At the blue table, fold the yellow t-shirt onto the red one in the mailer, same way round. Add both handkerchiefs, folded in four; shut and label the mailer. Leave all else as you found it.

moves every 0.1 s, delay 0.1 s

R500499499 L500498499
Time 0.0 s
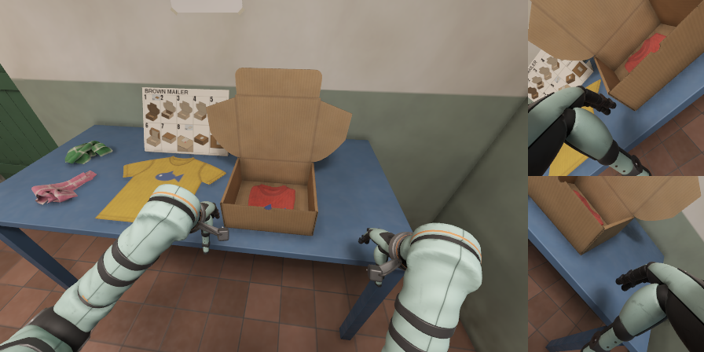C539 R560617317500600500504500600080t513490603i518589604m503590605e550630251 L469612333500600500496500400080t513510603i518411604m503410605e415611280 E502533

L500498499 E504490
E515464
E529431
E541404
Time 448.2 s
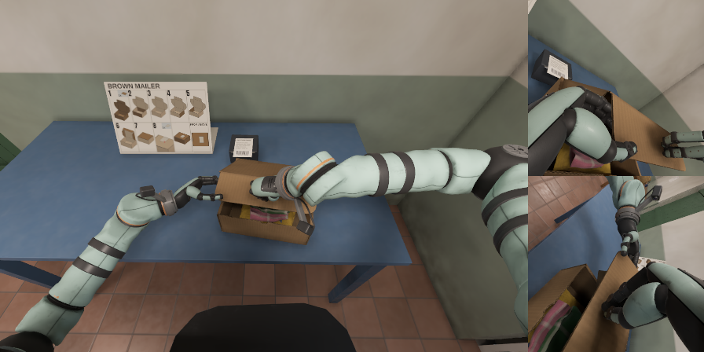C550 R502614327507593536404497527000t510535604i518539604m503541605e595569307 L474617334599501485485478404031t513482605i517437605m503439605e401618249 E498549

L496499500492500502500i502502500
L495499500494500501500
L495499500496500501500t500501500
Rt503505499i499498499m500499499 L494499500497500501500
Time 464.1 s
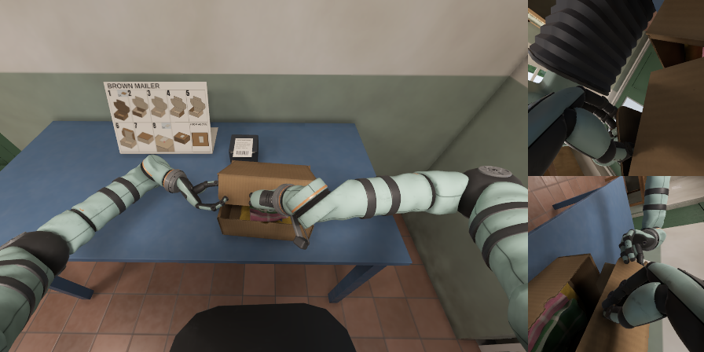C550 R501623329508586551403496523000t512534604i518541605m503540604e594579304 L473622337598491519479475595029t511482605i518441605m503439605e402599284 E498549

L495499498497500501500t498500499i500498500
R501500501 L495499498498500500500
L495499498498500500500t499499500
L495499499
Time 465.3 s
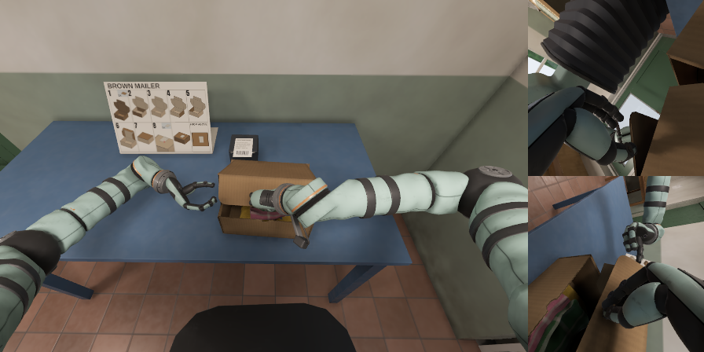C550 R502624329508586551403496523000t512534604i518541605m503540604e594579304 L466623336598494520480484597031t513483604i518439605m503439605e400597284 E498549

L496499498499500500500
hold
L500499499
hold
hold
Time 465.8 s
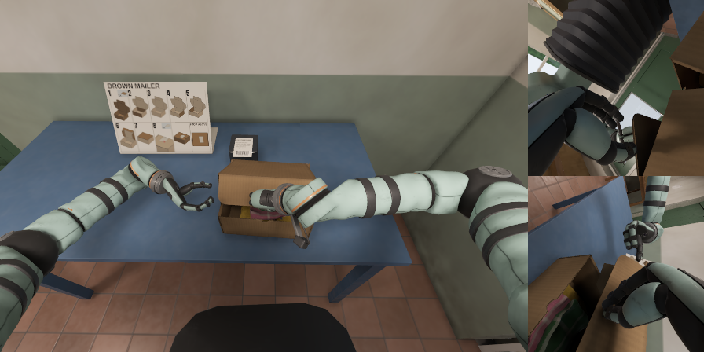C550 R502624329508586551403496523000t512534604i518541605m503540604e594579304 L464623336598494520479485597031t513483604i518439605m503439605e399597284 E498549

L500497504497498502500t500497500i500503500m500504500
L499495509493496504500t500496500i500504500m500505500
L498493513489494505500t500496500i500504500m500505500
L497492516487492505500t500496500i500504500m500506500
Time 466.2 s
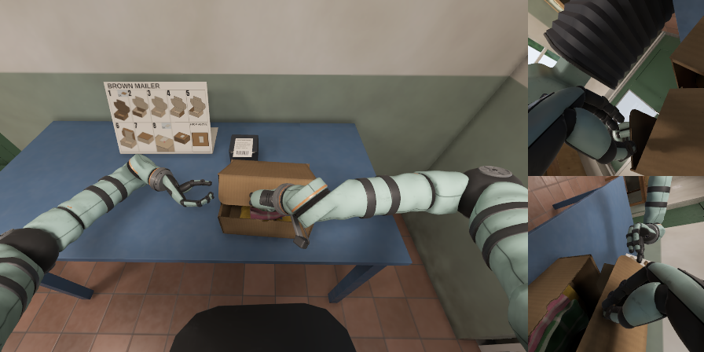C550 R502624329508586551403496523000t512534604i518541605m503540604e594579304 L464622339597500524476492597025t513480604i518442605m503442605e399596284 E498549

L497492518486491506500t500497500i500504500m500506500
L497492518486491506500t500497500i500504500m500506500
L497492518486491506500t500497500i500505500m500506499
L497492519486491506500t500497500i500505500m500506499
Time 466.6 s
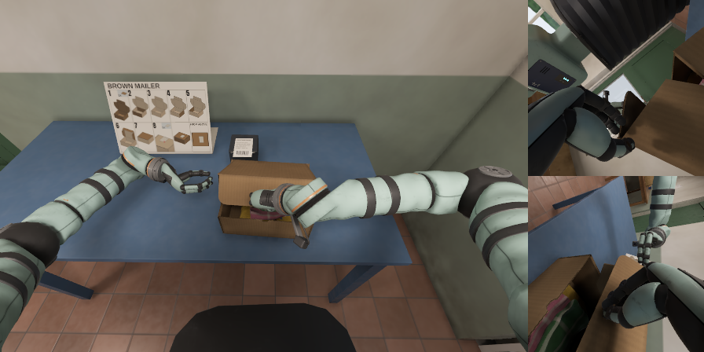C550 R502624329508586551403496523000t512534604i518541605m503540604e594579304 L462620348592515535463510592016t513476604i518446605m503449606e400594286 E498549

L498491519486491506500t500497500i500505500m500505500
L498492518486491506500t500496500i500505500m500504500
L500493516486491506500t500496500i500505500m500504500
L504495513486491506500t500496500i500505500m500504500
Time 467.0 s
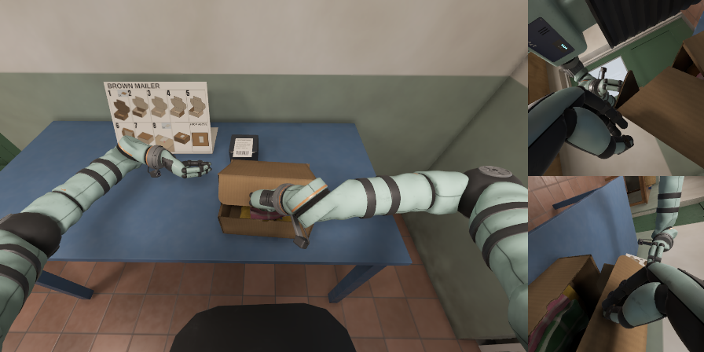C550 R502624329508586551403496523000t512534604i518541605m503540604e594579304 L460618357585532542450525583006t513473604i518452605m503455605e401591289 E498549

L507496511486492506500t500496500i500505500
L508497510486492506500t499496500i500504500
L509498509486491506500t499496500
L510497509486491506500t500496500e505500503
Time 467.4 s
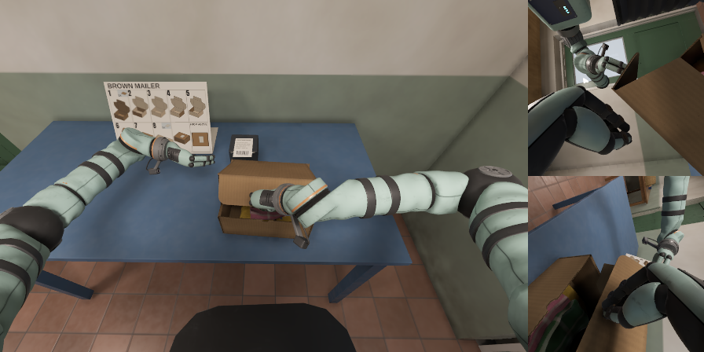C550 R502624329508586551403496523000t512534604i518541605m503540604e594579304 L463617362576549543437537568000t513468604i518457606m503458605e402589291 E498549

L509497509486491506500t500495500
L509498509486491506500t500497499i499503499m500501500
L510498509486491506500t501493498i499506498m500502499
L510498510486491506500t501497499i499503499m500501500
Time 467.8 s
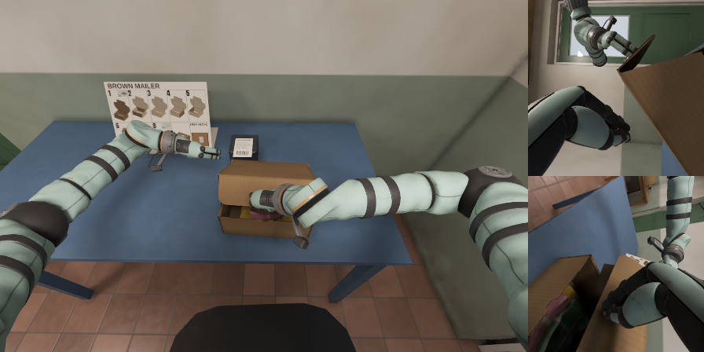C550 R502624329508586551403496523000t512534604i518541605m503540604e594579304 L466618367564565541425543550000t512466605i518458606m503458605e404589293 E498549

L509497510486491506500i500503499m500501499
L509498509486491507500t501497499
L511499509486492507500
L514499507486492506500
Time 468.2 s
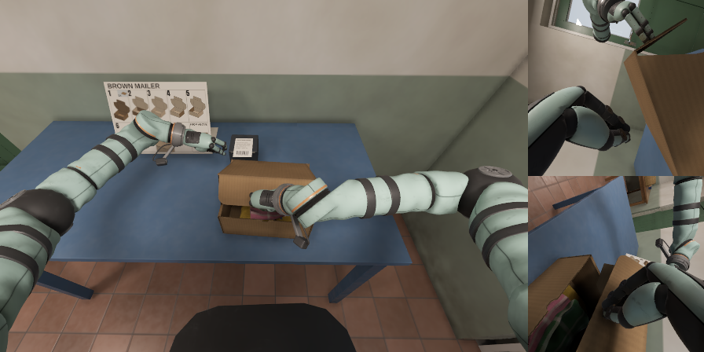C550 R502624329508586551403496523000t512534604i518541605m503540604e594579304 L470618371552579533415544529000t512466605i518458605m503459605e407585297 E498549

L518500505486491506500t501496499
L520501503486491506500
L521501502486491506500
L522501502486491506500
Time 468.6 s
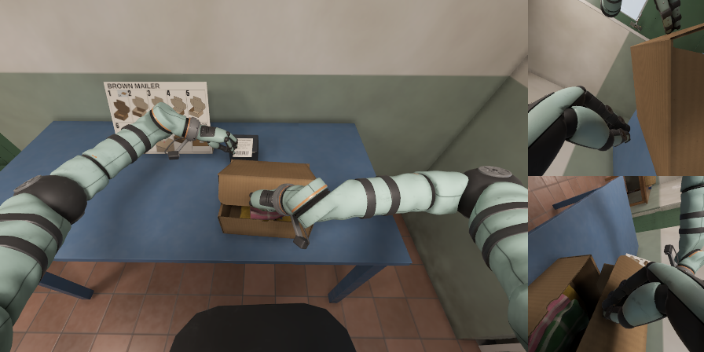C550 R502624329508586551403496523000t512534604i518541605m503540604e594579304 L478619373541589520409540508000t512466605i518458605m503459605e412581302 E498549

L521502502486491506500
Rt501503499 L522502502486491506500
L523502502486491506500
L524503500486492506500
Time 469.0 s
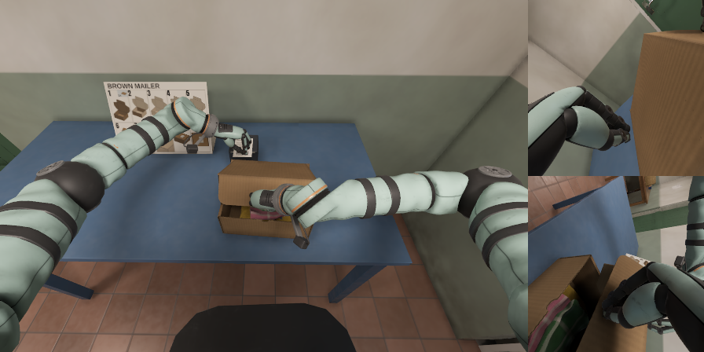C550 R502624329508586551403496523000t512534604i518541605m503540604e594579304 L487621374531595504406531487000t512466605i518458605m503459605e420578306 E498549

L526507496488493505500
L527510492491494504500
L522509492494496503500t500497499i500502499
L516506493496497502500
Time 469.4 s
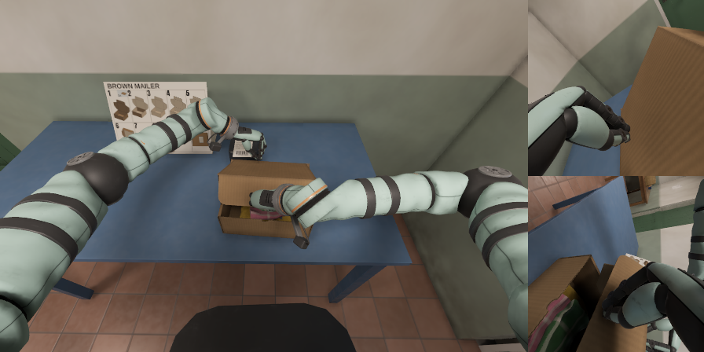C550 R502624329508586551403496523000t512534604i518541605m503540605e594579304 L498625372524597491406521474000t512466605i518458605m503459605e430576309 E498549

L509502495
hold
Lt501496499i499503499
hold
hold
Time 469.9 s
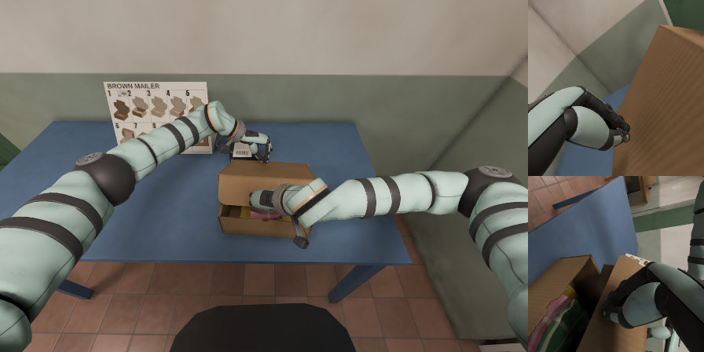C550 R502624329508586551403496523000t512534604i518541605m503540605e594579304 L501626371523597489406519471000t512465604i518458605m503459605e433577309 E498549

Lt501497499
hold
L499499499
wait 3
L500499498
L499501496
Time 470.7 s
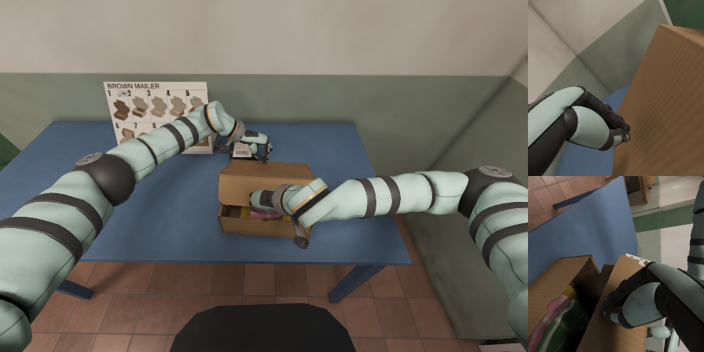C550 R502624329508586551403496523000t512534604i518541605m503540605e594579304 L501627371523597489406519471000t512465604i518458605m503459605e433577309 E498549

L499503495
L499503495
L499503496
L499502496
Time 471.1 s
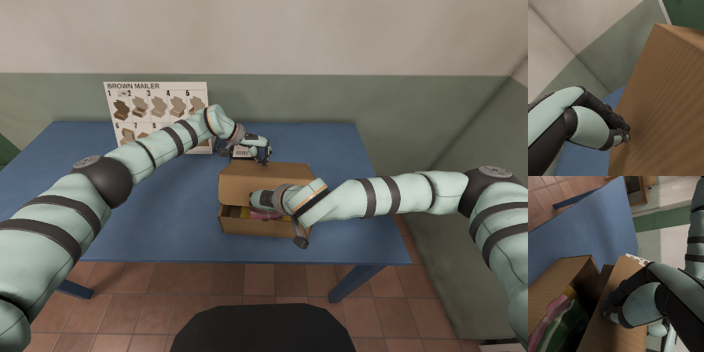C550 R502624329508586551403496523000t512534604i518541605m503540605e594579304 L501628369523597489406519471000t512465604i518458605m503459605e431578309 E498549

R500501500500499500500 L500501496
R500503500500496500500 L500501497
R501504501501495500500
R501504501 L500501497
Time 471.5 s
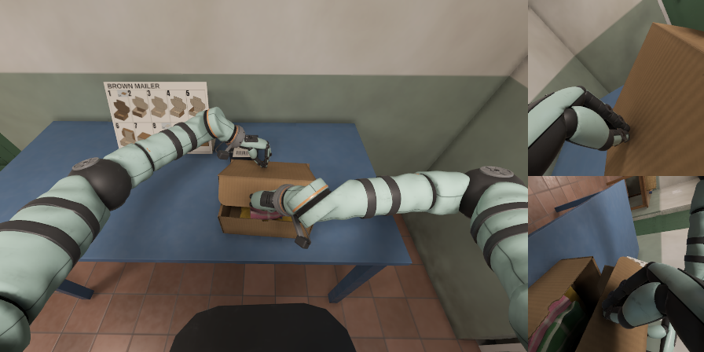C550 R502625329506586551402496519000t512534604i518541605m503539604e594579304 L501629369523597489406519471000t512465604i518458605m503459605e431579309 E498549

R500505501501499500500
R500506501 L500501497t502494497i499506498m501502499
R500506501501500500500 L500501497
R500505500 Lt501496498i500504498
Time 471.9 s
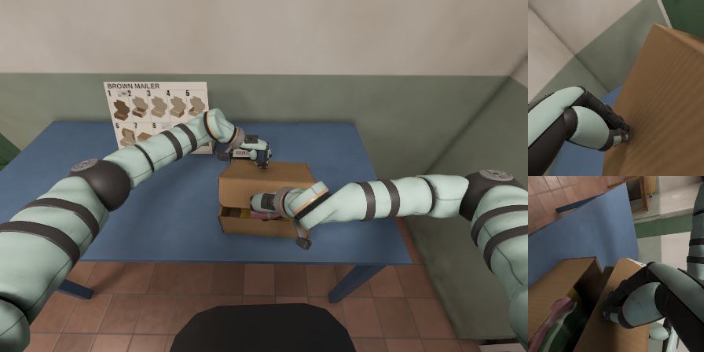C550 R502627329505585552402496517000t512534604i518541605m503539604e595580303 L501630368523597489406519471000t512465604i518458605m504459605e430579308 E498549

R500505500502500500500 L500500498t501498500i500502499m500501500
R500506500 L500501497
R500505500 L499501497
R500505501501500500500 L499501497t502496498i500501499
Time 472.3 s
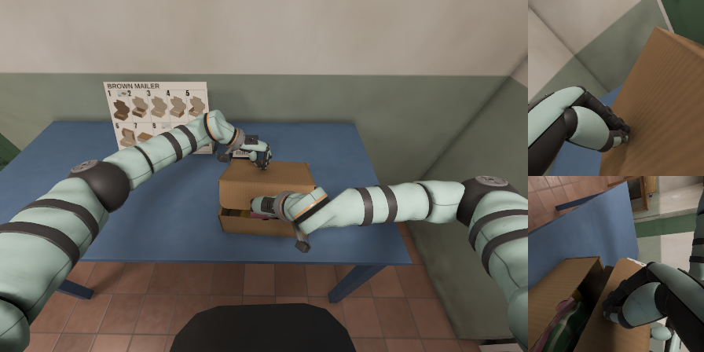C550 R501630329505584554402495517000t512534604i518541605m503539604e595583302 L501631367523597489406519471000t511465604i518460605m504459605e430580308 E498549

R500505501502500499500i500499500 L500501497t501497498
R500505501502500499500 L500501497t501498499i501500500
R500505501502500500500 L499501497
R500505501502500500500 L499501497
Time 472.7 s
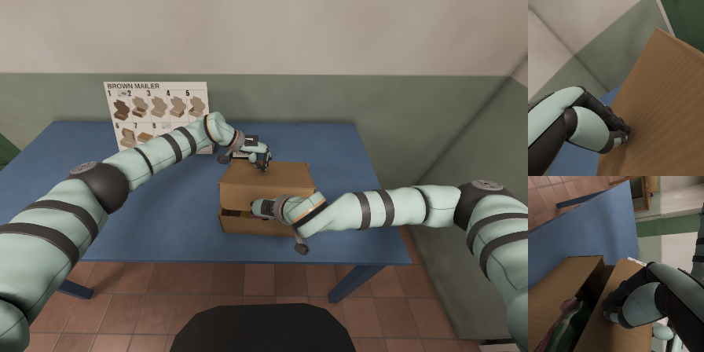C550 R502632330506583556402496517000t512534604i519542605m503539604e594585301 L501632367523597489406519471000t511465603i518460605m504459605e429580308 E498549

R500505501502500500500i499498499 L500501498t502496499i500501499m500502499
R500505501502500500500 L500501498t502493497i499503498m500503498
R500505501502500500500 L500502497
R500505501 L499502497t501499499i500499500m500501499
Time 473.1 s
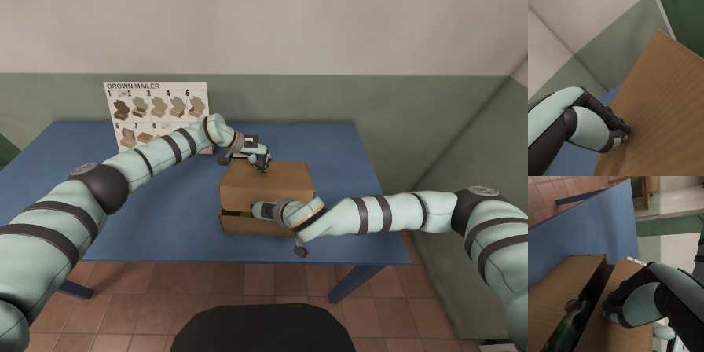C550 R502635330506581558402495517000t512534604i518542605m503539604e594587300 L501633366523597489406519471000t511465603i518461604m504459605e429581307 E498549

R500505501501500500500m500502501 L499501497
R500505501502500500500e499501500 L500501497m500501500
R500505501e499501500 L500502497t502496499i500500499
R500505501 L500502497t502493498i500502499m500503499
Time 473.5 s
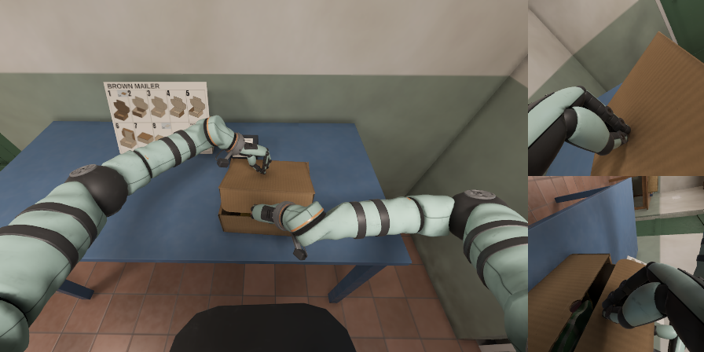C550 R502637330506580560402495517000t512534604i518542605m504539604e594589299 L501633366523597489406519471000t510466603i518461604m503459605e428581307 E498549

R500504501501500499500 L500502497
R500503501
R500502501501500500500 L500500498
Lt502497499i500499500m500501499
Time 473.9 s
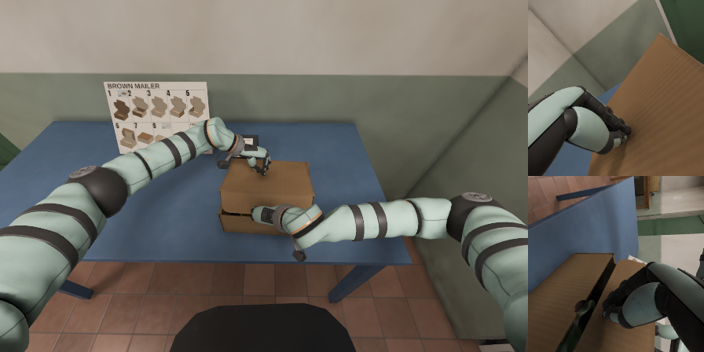C550 R502639331507579561402495517000t512534604i518542605m504539604e594590298 L501634365523597489406519471000t510465603i519462604m503459605e428582307 E498549

Lt502500500i500497501
Lm500501500
Lt502498499
Lt502494498i500502499m500502499
R500499502 Lm501503498
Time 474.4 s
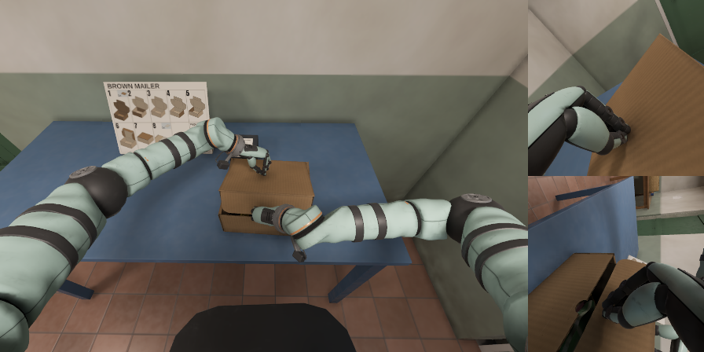C550 R502640331507579561402495517000t512534604i518542605m504539604e594591298 L501634365523597489406519471000t510465603i518460605m503459606e428582307 E498549

R500500503 L499499498
R500501504 L500500497t501500500i500497501m500501500
R500502504 L500500497m500501500
R501501504 L500500497t502499500
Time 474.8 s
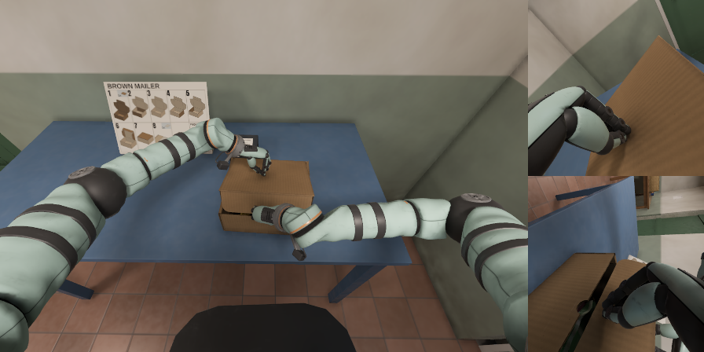C550 R502640332506579561402495517000t512534604i518542605m504539604e594591298 L500634364523597489406519471000t510464602i518461604m503458606e427582307 E498549

R501501503 L500500497t502495498i500501499m500503498
R500501503 L500500497i500502499
R500500502 L500500497t503495498
Lt503495499i500501499
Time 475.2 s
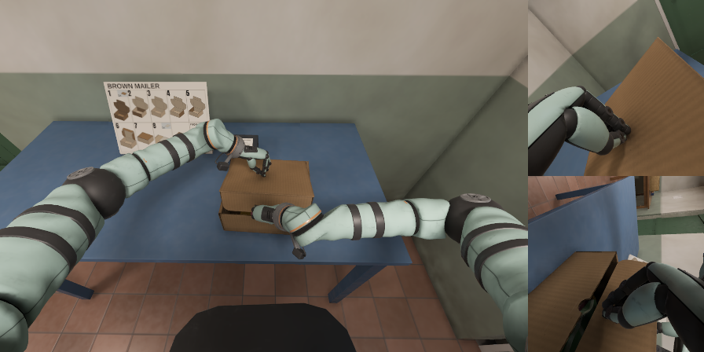C550 R502641333506579561402495517000t512534604i518542605m504539604e594591298 L500635364523597489406519471000t510464602i518462604m503458605e427582306 E498549

Lt503494499
Li499502499
hold
R500499502
R500499503 L500500498
R501500503 Lt504494499i499502499m501504498
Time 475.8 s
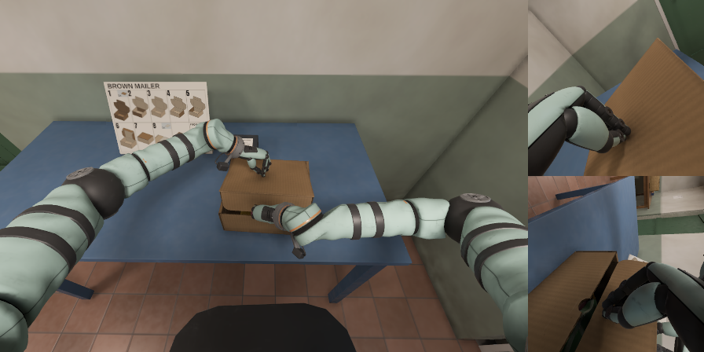C550 R502641333507579561402495517000t512534604i518542605m504539604e593591298 L500635364523597489406519471000t509463602i518463604m503458605e427582306 E498549

R501501503 L500501498
R500501503 L500501497
R500501502 L500501497t504494498m501504498
R500502501 L500502497
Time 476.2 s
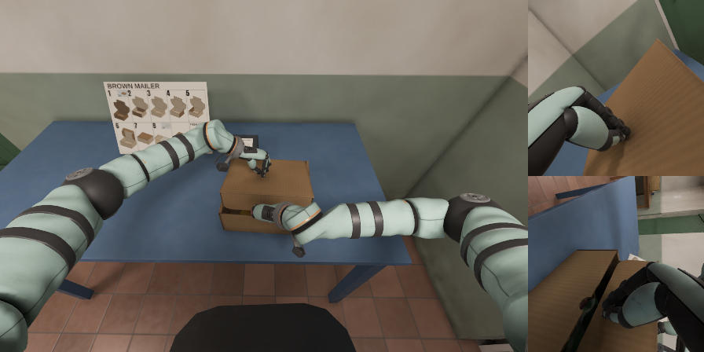C550 R502642334506579561402495517000t512534604i518542605m504539604e593591298 L500635363523597489406519471000t509462603i517462604m503457606e426583306 E498549

R500503500 L500503497
R500503500 L500503496
R500503499 L500503496
R500503499 L500504497
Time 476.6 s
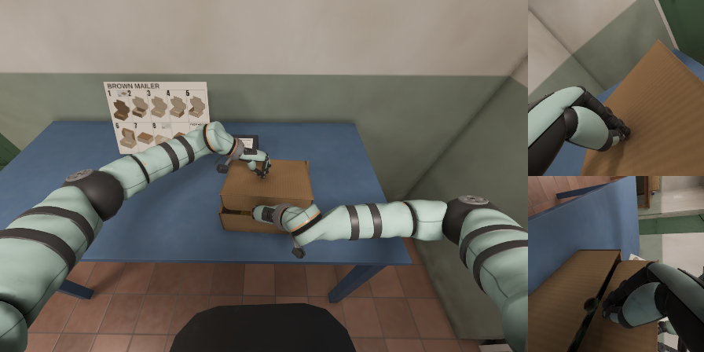C550 R502644334507579561402495517000t512534604i518542605m504539604e593592298 L500636363523597489406519471000t509462603i517462604m503457606e426583306 E498549

R500503499 L501504497t504501501i501498501m500502499
R499503499 L501503496t504500500i501499501m500503499
R499502499 L500503497t503500500m500503499
R500500499 Lt504496498i500503499m500504498
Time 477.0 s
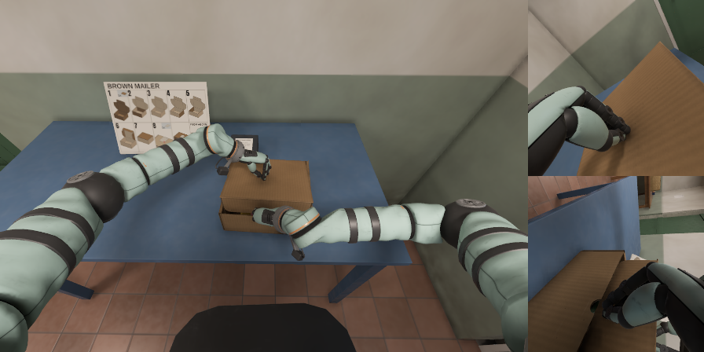C550 R502646333507579561402495517000t512534604i518542605m504539604e593593297 L500637362523597489406519471000t509462603i518460605m503456606e426584305 E498549

R500499499 Lt503495498i499504498
Lm501504498
L500500498t503495499m501504498
Li499504498
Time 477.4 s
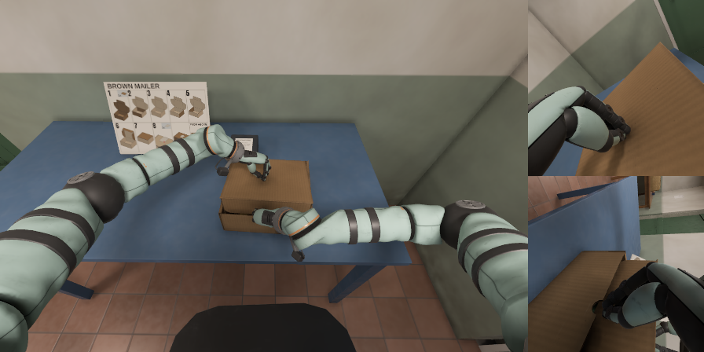C550 R502647333507579561402495517000t512534604i518542605m503540604e593594297 L500638362523597489406519471000t510462602i518460604m503457606e426584305 E498549

L500501498
R500499499
R500498498 L500502498
R500497496 L500503498m501505498
R500497495 L500503498
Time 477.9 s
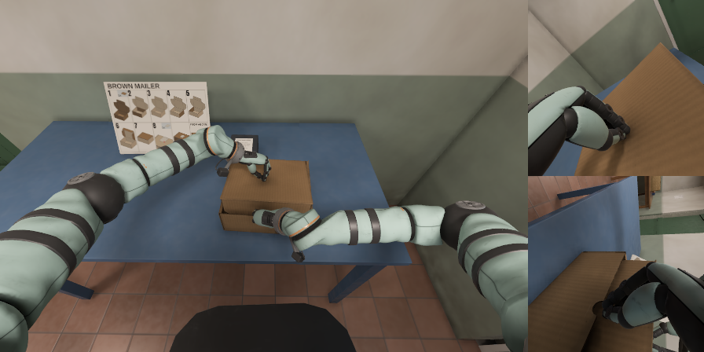C550 R502647332507579561402495517000t512534604i518542605m503540604e593594296 L500638362523597489406519471000t510461603i518460604m503457606e426584305 E498549

R501497495 L500503498
R502497495 L500502497
R501497494 L500502497
R501496494 L500502497t503496499i499503499m500504498
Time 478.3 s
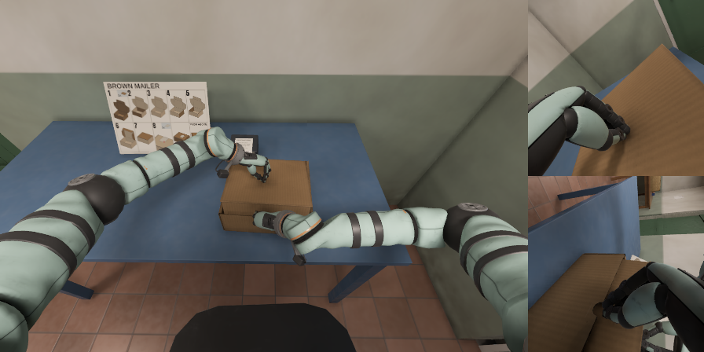C550 R503646330507579561402495517000t512534604i518542605m503541605e594594295 L500639361523597489406519471000t510461603i518461604m504457606e426585305 E498549

R501495494 L500502497i499504499
R502495494 L500502497t503495498m500505497
R502496495
R502496496 L500502498t504496499m500504498
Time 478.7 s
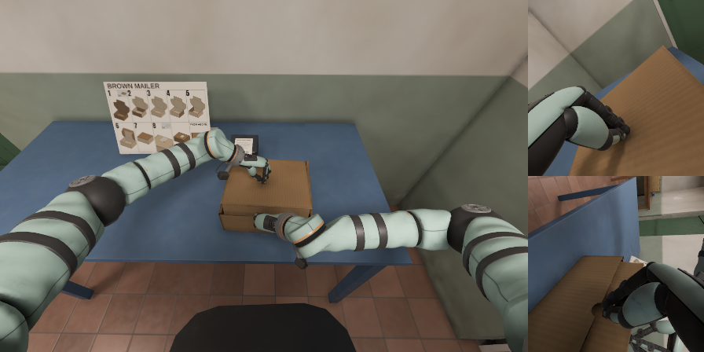C550 R503644328506579561402495517000t512534604i518542605m503541605e595594295 L500641361523597489406519471000t510462603i517460605m503457606e426586304 E498549

R503495496 L500503497t504495498m500505498
R503495495 L500502497
R502495496 L499502498
R502495497 L499502498
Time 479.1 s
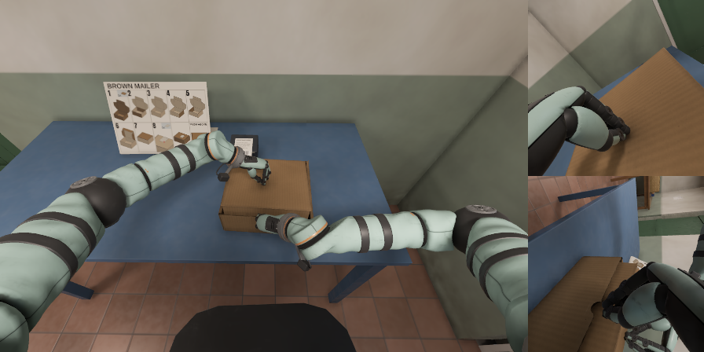C550 R504643327507579561402495517000t512534604i518542605m503541605e596594294 L500642361523597489406519471000t510462603i517461604m503457606e426586304 E498549

R503495497 L499502498
R503494497 L500502498
R503494497 L500502498
R503494498 L499503498
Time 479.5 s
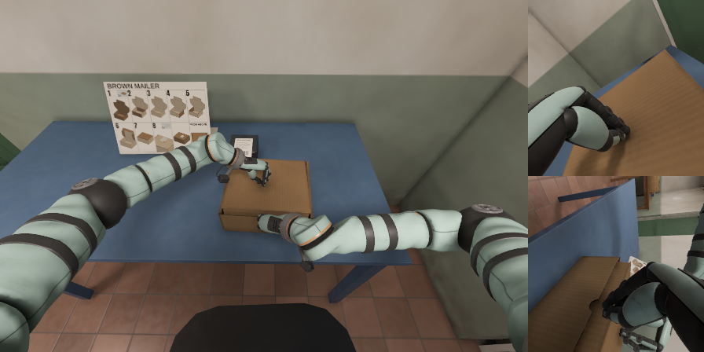C550 R506641326506579561402495517000t512534604i518542605m503541605e598593294 L500643360523597489406519471000t510462603i517461604m503458606e426587304 E498549

R503495498 L499503498
R503495498 L499503498t503500501i500501500m501502499
R503494499e503493503 L500504498
R502494499 L500505498t503500500i501500500
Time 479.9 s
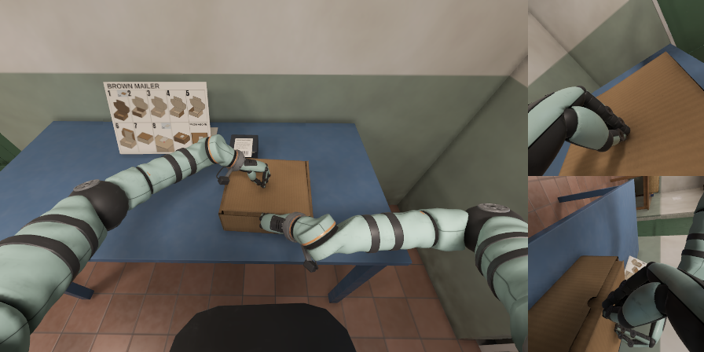C550 R507639325506579561402495517000t512534604i518542605m503541605e599592293 L500645360523597489406519471000t510463603i518461605m503457606e427588304 E498549

R502496499 L500504498t502500499m500502499
R502497499 L500503498i501499500
R501497499t500502499 L500503497
L499503498
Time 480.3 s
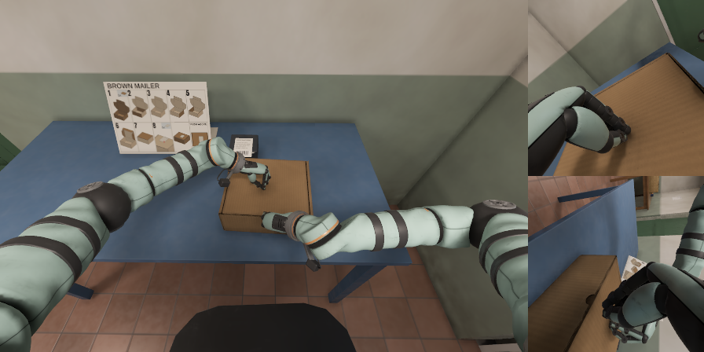C550 R508638325506579561402495517000t512534604i518542605m503541605e600590294 L500647360523597489406519471000t510464603i518461604m503458606e428589303 E498549

L499502498
hold
L499500499
Lt501500500
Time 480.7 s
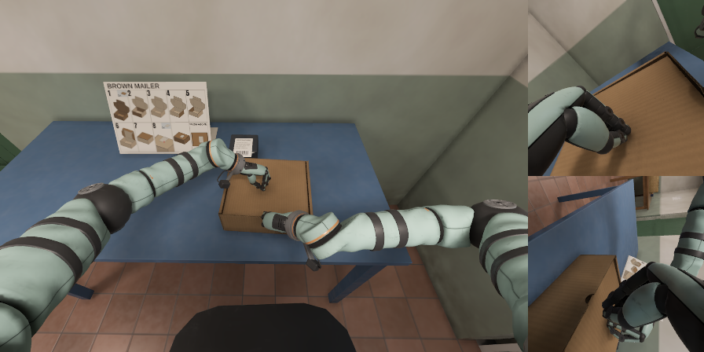C550 R508638325506579561402495517000t512534604i518542605m503541605e600590294 L500648360523597489406519471000t510464603i518462604m503458605e428589303 E498549

hold
Rt501503499 Li501497501
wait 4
L499500499
L499501499
L500501499
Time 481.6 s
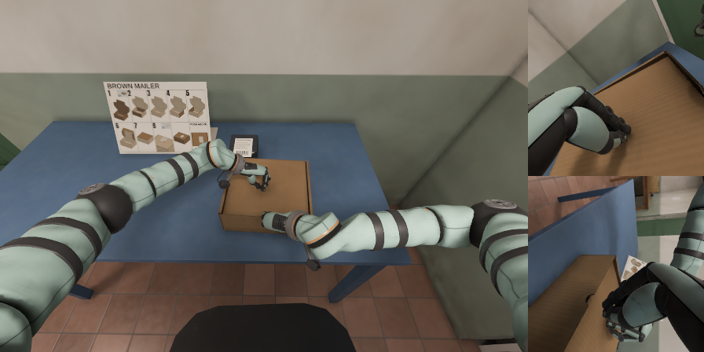C550 R508638325506579561402495517000t512534603i518542605m503541605e600590294 L500648360523597489406519471000t510464603i519461604m503458605e428590303 E498549

hold
L499501499
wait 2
R500497500 L499496499
R501494500499500500500 L499490499
R501492499498501501500 L499482499
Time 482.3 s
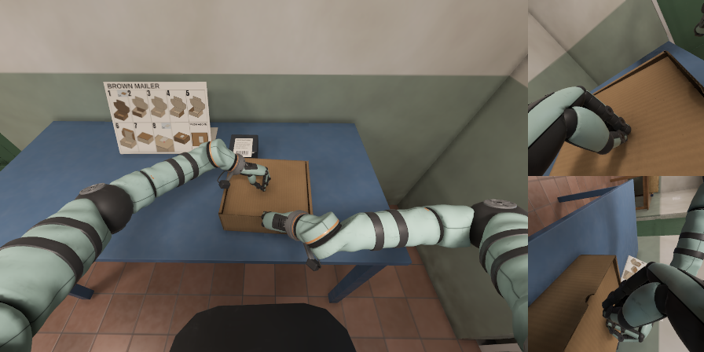C550 R508637326506579561402495517000t512534603i518542605m503541605e600589294 L500648360523597489406519471000t510464603i519461605m503458605e428589303 E498549

R502491498498501501500 L499477498500501500500
R502490498497501501500 L497481497500505501500
R502490499497501501500 L495488496500509502500
R502491499497502501500 L492491495501513504500
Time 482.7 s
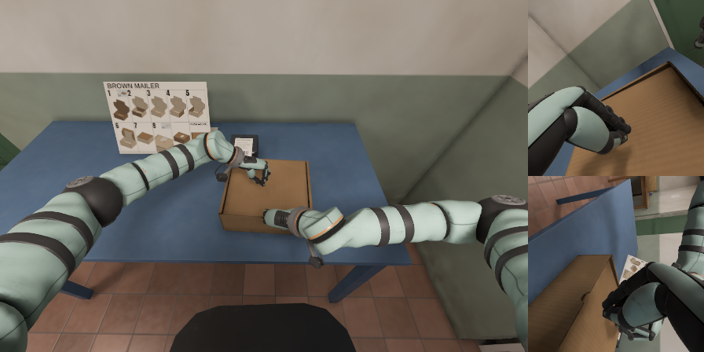C550 R509634325506581558402494519000t512534603i518542605m503541605e602587295 L499641359522597488405519474000t510464603i519461605m503458606e425585304 E498549

R502491499 L490491495501516505500
R502490500498501501500 L489490494501517505500i500499500
R502490500497501501500 L489489494502517505500
R503490499497501500500 L489490494503517506500
